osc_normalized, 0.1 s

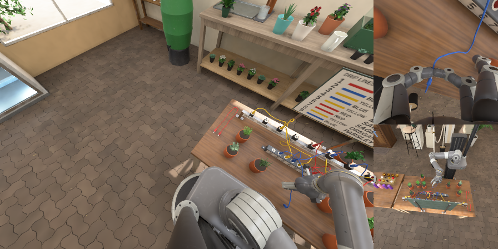R 352 -272 82, 2 -8 -100, 38 -92 8, 0, tips 0 -17 159, 30 94 176, 0 2 159, -30 95 176. Base. Head 35 61. Camera -6 194 858, 40 28 -87, 57 -82 0

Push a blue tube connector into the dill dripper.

[0.035, 0.018, -0.047, 0.014, -0.015, -0.003, 1.00, 0.000, 0.000, 0.000, 0.000, 0.000, 0.000, 0.000, 0.000, 0.000, 0.000, 0.000, 0.000, 0.000, 0.000, 0.000, 0.000, 0.000]
